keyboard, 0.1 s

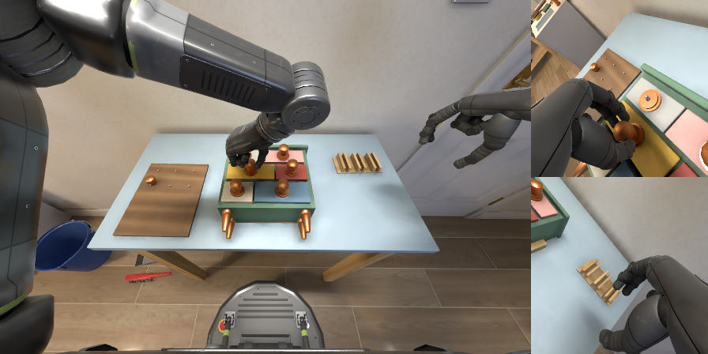R 343 239 248, 0 100 0, -33 0 94, 55, tips 15 12 125, 24 81 125, 6 82 125, -10 40 66, -22 39 59. L -40 333 297, 0 100 0, 95 0 -32, 23, tips 15 -27 125, 24 -65 126, 6 -65 126, -10 -40 66, -21 -39 60. Base. Head 0 46. Camera 469, 0 80 60, 100 0 0

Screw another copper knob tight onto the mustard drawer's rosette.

L> e1 x16 thumb 1 -4 -2 middle 0 1 -2 ring 0 0 -1 little 0 0 -1
